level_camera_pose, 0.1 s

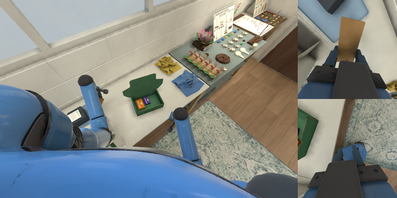R 185 777 273, 9 98 19, 90 0 -44, 32. L -367 728 409, -8 100 2, 23 0 97, 55. Base. Head 13 60. Camera 930, 0 87 50, 100 0 0
R546694318509598519590500456032 L408682352492600502523500597055 B500500500 E500500

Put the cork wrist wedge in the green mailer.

L420685349493600502533500595044 E499500
